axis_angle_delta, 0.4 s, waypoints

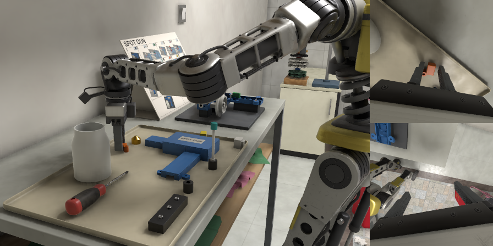R 330 -309 221, 0 0 -100, 71 -71 0, 110. L 437 476 23, 0 0 -100, 69 -72 0, 35. Base. Camera -328 1050 391, 64 -70 -31, -74 -68 1

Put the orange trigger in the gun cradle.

left position: 0.0 0.0 0.0; gripper: 1.4
base: 0.0 0.0 0.0
